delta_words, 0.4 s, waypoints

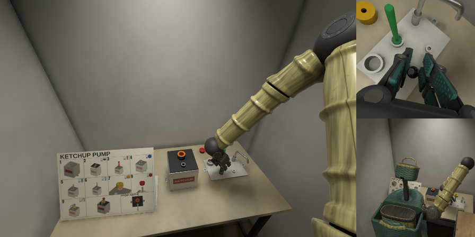R 265 612 515, 44 85 29, 54 1 -84, 23. Camera 694, 0 51 86, 100 0 0

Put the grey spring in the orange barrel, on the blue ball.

R left 10 up 52 ccw 3 close 5
